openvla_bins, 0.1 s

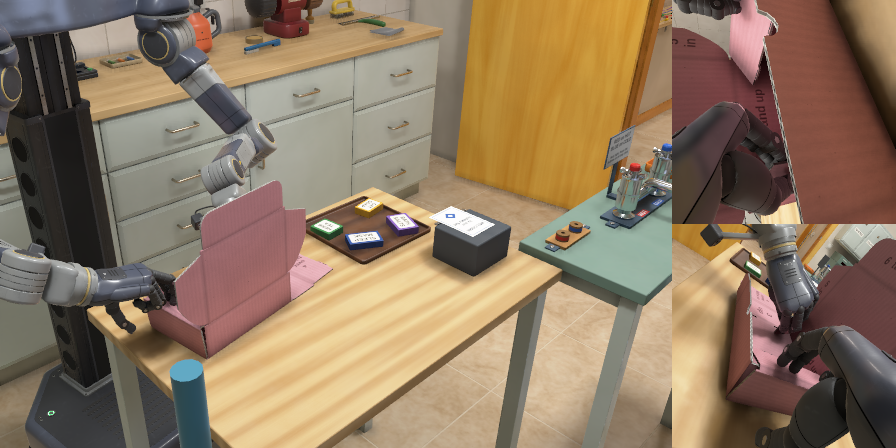R -317 149 1135, 27 70 66, 76 -58 30, 65, tips 15 7 124, 24 87 125, 6 88 125, -10 40 66, -21 39 59. L -137 122 1253, 62 76 18, 30 -45 84, 0, tips 14 -36 124, 24 -48 125, 6 -46 123, -10 -43 56, -22 -42 51. Base. Camera 741, 1 -88 -48

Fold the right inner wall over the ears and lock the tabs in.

130 129 126 126 114 119 162 128 128 128 128 128 128 128 128 128 128 128 128 128 128 128 128 128 128 128 128 128 2 128 128 128 128 128 128 128 128 128 128 128 128 128 128 128 128 128 128
